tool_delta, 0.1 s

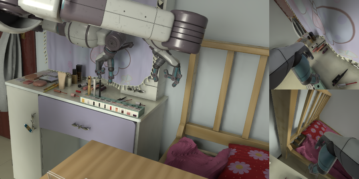R 174 375 1232, -9 99 5, 92 10 -37, 44, tips 20 14 150, 22 102 151, 9 54 93. L -124 428 1382, 6 100 1, 70 -3 -72, 44, tips 21 -14 150, 22 -102 151, 9 -55 93. Base. Camera 551, 3 33 94, 100 -8 0

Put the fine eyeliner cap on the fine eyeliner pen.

R504540489502500511499t500500501i500500500m500500500 L526509545513495479500t500500500m500500499 B500500500
